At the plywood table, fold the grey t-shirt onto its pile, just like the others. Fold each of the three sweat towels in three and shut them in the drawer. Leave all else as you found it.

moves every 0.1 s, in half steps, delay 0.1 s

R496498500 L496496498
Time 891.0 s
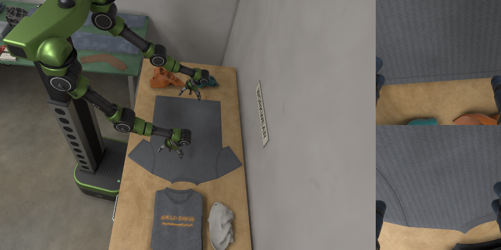C555 R506875461500600500598500479126t500425646i512574647m488574647e441789459 L536876580500600500402500521126t500575645i512426647m488426647e477778572

B502503506
B505509521
B510517539
R502498506 B513522551
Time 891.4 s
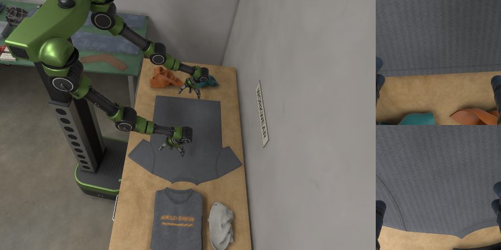C555 R509875467500600500599500483126t500425646i512574647m488574647e444790462 L535875587500600501401500517126t500575645i512426647m488426647e478777576

B513523553
B511519544
B506511526
hold
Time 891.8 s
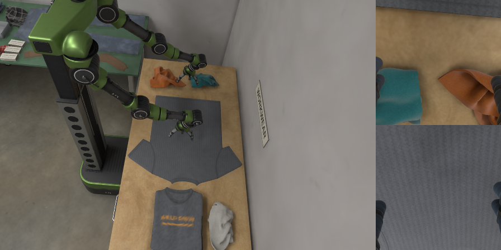C555 R523875495499600499600501497126t500425646i512574647m488574647e458789480 L532877618499600499400499504126t500575645i512426647m488426647e475777597

L486486484
hold
hold
hold
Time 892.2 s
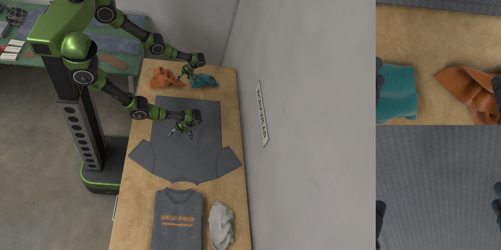C555 R521875493500600500600500497126t500425646i512574647m488574647e458790481 L530875616500600500400500503126t500575645i512426647m488426647e474778599

L501502508
hold
hold
hold
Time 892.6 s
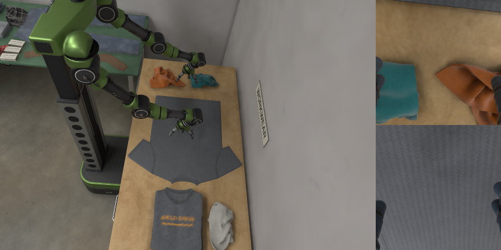C555 R522875495500600500600500497126t500425646i512574647m488574647e459789482 L531876618499600500400499503126t500575645i512426647m488426647e474777599

hold
hold
hold
Rt500501500i500499500m500499500 Lt500499500i500501500m500501500
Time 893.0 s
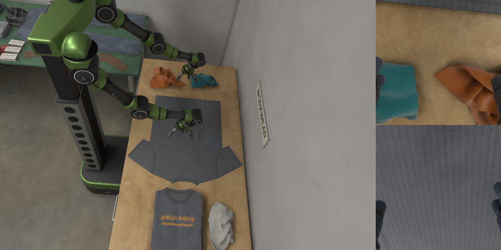C555 R522875494500600500600500497126t500425646i512574647m488574647e459789482 L530875617500600500400500503126t500575645i512426647m488426647e474778599

R496498497498502498500t500509500i500491500m500491500 L496496499500498500500t500491500i500509500m500509500
R495498493499504496500t500512500i500488500m500488500 L494496499502496498500t500488500i500512500m500512500
R492500487497506494500t500511500i500489500m500489500 L494494499503492496500t500489500i500511500m500511500
R492498483495510491500t500510499i500490499m500490499 L494494501505490495500t500489500i500511500m500511500
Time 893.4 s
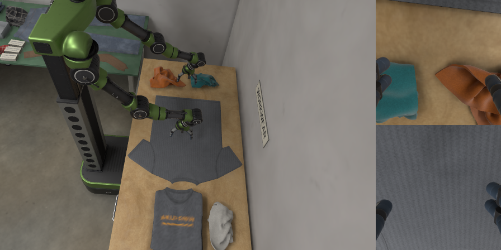C555 R522875494501600499600499496111t500435646i512563647m488563647e458790481 L531876617500600500400500502112t500565646i512436647m488436647e474778599

R489498476492516487500t500511500i500489500m500489500 L494490503505484493500t500489500i500511500m500511500
R486496472490522483500t500511500i500489500m500489500 L494492503507480491500t500489500i500511500m500511500
R482496465489526480500t500512500i500488500m500488500 L493490505510474489500t500489500i500511500m500511500
R479496461489532480500t500511500i500489500m500489500 L491488505510470487500t500489500i500511500m500511500
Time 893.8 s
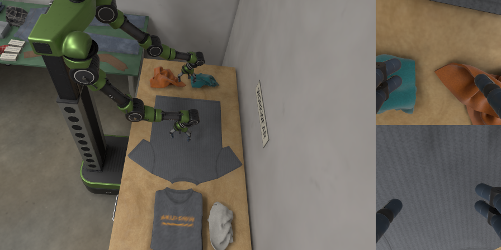C555 R521875491508600494599491487086t500448646i512551647m488551647e452794480 L530875618504600504400504493087t500552646i512449647m488449647e469783598

R478496455486536482500t500511500i500489500m500489500 L491488505510466485500t500489500i500511500m500511500
R476496452486540484500t500511500i500488500m500488500 L492488503510464485500t500489500i500511500m500511500
R474494450484544484500t500512500i500488500m500488500 L492488503508464485500t500489500i500512500m500512500
R474492450486546484500t500507499i500495499m500495499 L490488503508462485500t500496499i500503499m500503499
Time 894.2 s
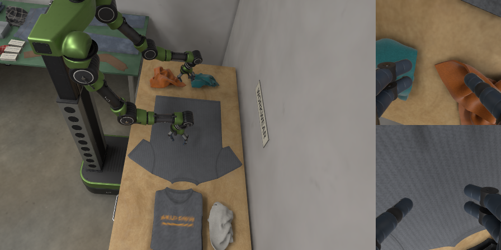C555 R518874483516598485593480469059t500461646i512537647m488537647e442800477 L530873619510599511404512475060t500539646i512462647m488462647e461789597

R472488452486548484500t500502500i500498500m500498500 L490486503506462485500t500486497i500511498m500511498
R472486456488546484500t500506499i500495499m500495499 L488486500504462486500t500496499i500503499m500503499
R469486460492546483500t500515497i500488498m500488498 L488486500502462486500t500488498i500510499m500510499
R467486461496546483500t500504500i500497500m500497500 L488486500500462486500t500503501i500499501m500499501
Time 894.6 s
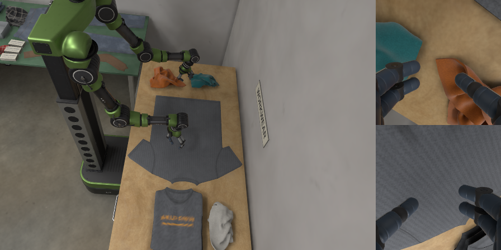C555 R514873475519594473580469448045t500469645i512531646m488531646e433803475 L528871620515597517413521456042t500529644i512470646m488470646e454794596

R465486463502546484500t500496501i500502501m500502501 L488486500500462488500
R464486467506546485500 L488486500497462490500
R462486469508546487500 L486486498495462491500
R459486472510546487500 L484486498493462491500
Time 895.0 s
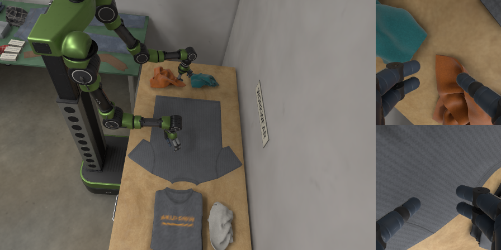C555 R508871470519593469561464429044t500469646i512530647m488530647e423806473 L527869620517596520426526438045t500531645i512470646m488470646e449797596

R455484472510548489500 L482484496493462493500
R451484473509548491500 L478484495493462493500
R449484475509548493500 L475482493495462495500
R449484477509548493500 L471482490495462495500
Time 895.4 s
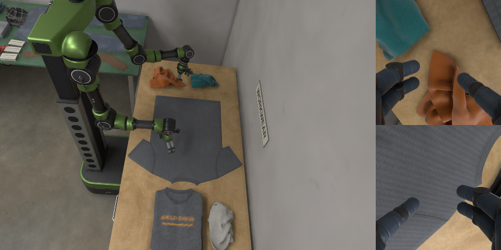C555 R502868465516594469537465414045t500468646i512530647m488530647e414807472 L524867619517597520442526423045t500532645i512469647m488469647e444800595

R446482479509548493500 L468482486494462497500
R446482481509548493500 L466482483494460497500
R446482483509548495500 L464482483494460497500
R447482487507548495500 L462482483494460497500
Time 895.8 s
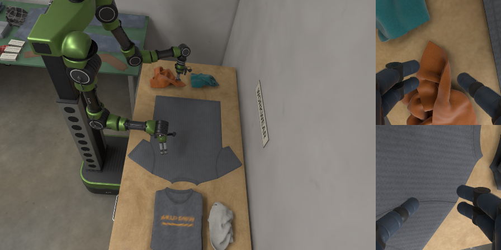C555 R493866462512595470512469406045t500468646i512530647m488530647e404808473 L519864617514597521460525412045t500532645i512469647m488469647e437802594

R449482489507550493500 L460482481494460497500
R448482493507550493500 L460482481494460497500
R450484495507548491500 L459482478494460497500
R452484500507548491500 L459482478496460497500
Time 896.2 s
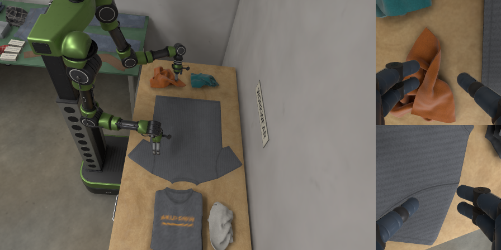C555 R485863460507596472484473405045t500468646i512530647m488530647e395807475 L513861614511597520482522404045t500532645i512469647m488469647e430805591

R451484502507548491500 L459482478496460497500
R453482502507548491500 L459484478496460497500
R453482502507548491500 L459484478496460497500
R453482502509548491500 L459484476495460495500
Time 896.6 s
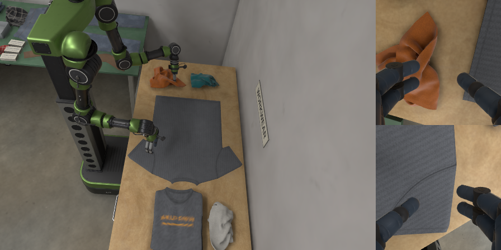C555 R477860460504597475458479412045t500468646i512530647m488530647e384806477 L507859611508598521504520402045t500532645i512469647m488469647e422807588

R453482504509548491500 L459482474495462495500
R453482504511548491500 L459482472493462495500
R453482506511548491500 L458484470490462497500
R453482506511548493500 L456484468490462497500
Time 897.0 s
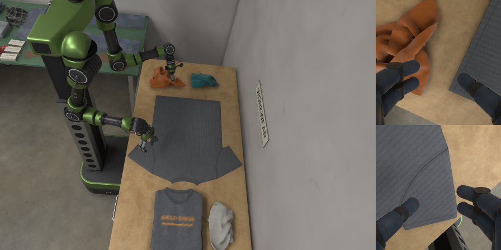C555 R470858461502598479435486425045t500468646i512530647m488530647e375803480 L500856607506598519526517405045t500532645i512469647m488469647e413808585

R455482508513548494500 L456484468488462498500
R454482510513548494500 L454484466488462498500
R454482512513548494500 L454484466486460498500
R456482512513548496500 L452484463486460498500
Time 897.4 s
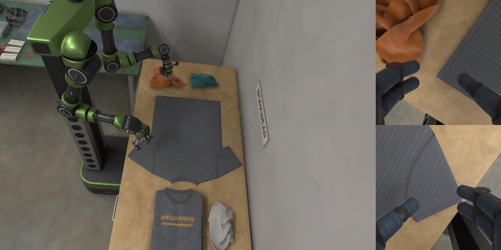C555 R463855462501599486417493445045t500468646i512530647m488530647e366799484 L493854601503599513546511412045t500532645i512469647m488469647e404808582

R458482513513546496500 L452484463486462500500
R468488510510534497500 L456486464486466500500
R479494507506520499500 L469490474490476501500
hold
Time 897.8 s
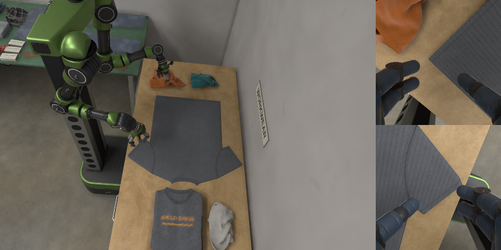C555 R457852465501600492406498465045t500468646i512530647m488530647e357795486 L486851595501600506563504423045t500532645i512469647m488469647e394807579

R498498502
hold
hold
L498500500
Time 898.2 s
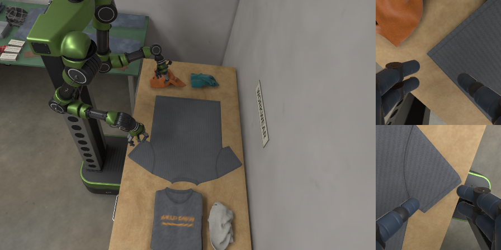C555 R456852465500600493406498467045t500468646i512530647m488530647e356794486 L485851594501600505566503425045t500532645i512469647m488469647e392806578

hold
hold
L496498499
R498500498
hold
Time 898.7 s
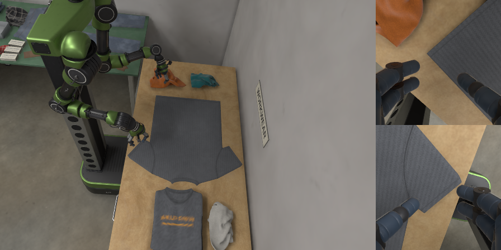C555 R456852465500600493406498467045t500468646i512530647m488530647e356794486 L485851594501600505566503425045t500532645i512469647m488469647e392806578

L498500500
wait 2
R498502500 L498502500
R498508500e500508500 L498508500e500508500
R498512500e500512500 L498512500e500512500
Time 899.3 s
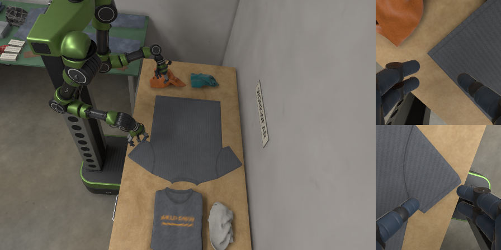C555 R456852465500600493406498467045t500468646i512530647m488530647e356794487 L485851594501600505566503425045t500532645i512469647m488469647e391806578

Le500512500
L500504500
hold
hold
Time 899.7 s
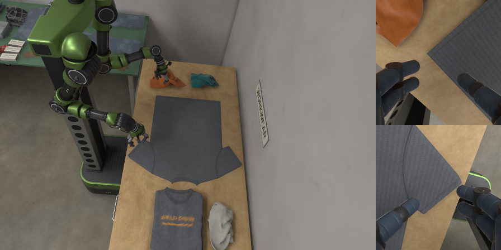C555 R456854465500600493406498467045t500468646i512530647m488530647e356796487 L484853594501600505566503425045t500532645i512469647m488469647e391808578

hold
R497500506502506500500 L495500495500498500500
R493500509504512499500 L491502493498496500500
R488500513506520499500 L487502490496494499500
R486500514506524499500 L485502488496492501500
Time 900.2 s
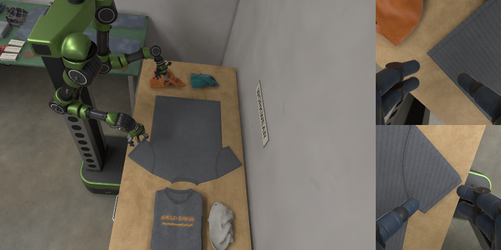C555 R456854465500600494405498470045t500468646i512530647m488530647e356795486 L484853594501600505567503425045t500532645i512469647m488469647e391808578

R485500518506526499500 L483502488496490501500
R485500518506526499500 L483502488496490501500
R486500516506524499500 L483502488496492499500
R488500513506520501500 L485502490496492499500
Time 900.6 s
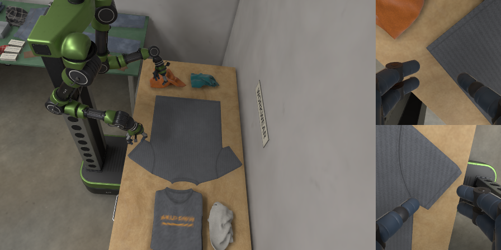C555 R453854468500600498401500483045t500468646i512530647m488530647e352793484 L482853592500600502570501429045t500532645i512469647m488469647e388807577

R493498509504514501500 L491502493
hold
hold
hold
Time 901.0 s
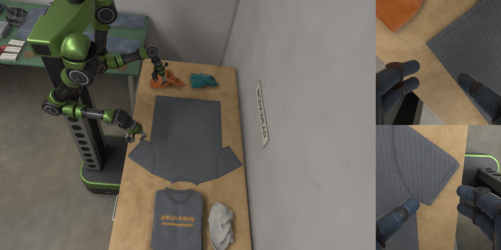C555 R452854470500600500400500492045t500468646i512530647m488530647e349792481 L480854590500600501572500431045t500532645i512469647m488469647e385807577

hold
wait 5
R500504500 L500502500
R500514500e500514502 L500512500e502514500
R500528500e500528502 L500528500e502530500
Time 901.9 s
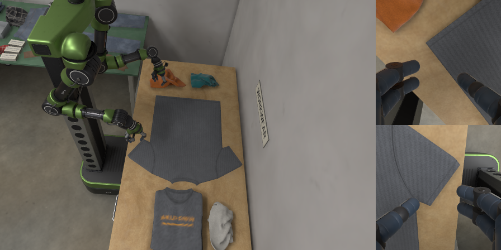C555 R452854470500600500400500492045t500468646i512530647m488530647e349792481 L480854590500600500572500431045t500532645i512469647m488469647e385807577

R500544500e500544502 L500544500e502546500
R500558500e500552500 L500558500e502552500
R500566500e500554500 L500566500e500554500
R500564500e500554500 L500564500e500554500
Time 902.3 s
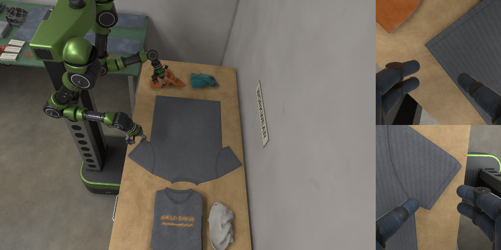C555 R452861470500600500400500492045t500468646i512530647m488530647e349798481 L480861590500600500572500431045t500532645i512469647m488469647e385812577

R498558500e500554502 L500558500e500554500
R498554500e500554502 L500554500e500556500
R498554500e498556502 L500552500e502556500
R500556500e500556500 L498554500e500556500
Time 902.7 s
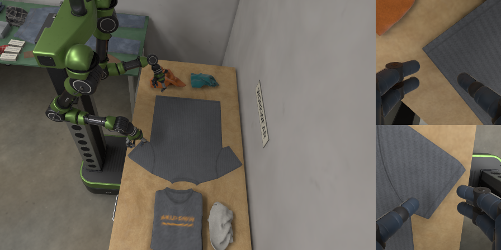C555 R452871470500600500400500492045t500468646i512530647m488530647e349806481 L480871590500600500572500431045t500532645i512469647m488469647e385821577

R500554500e500556500 L500554500e502556500
R500552500e500556500 L500554500e500556500
R500554500e500556500 L500554500e502556500
R500554500e500556500 L498552500e500556500
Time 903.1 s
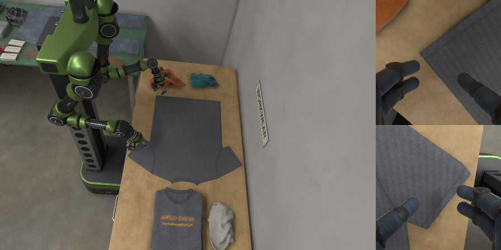C555 R452880470500600500400500492045t500468646i512530647m488530647e349815481 L480880590500600500572500431045t500532645i512469647m488469647e385830577

R500548500e498556500 L498546500e502556500
R500534500e498546502 L498534500e502548500
L500518500
hold
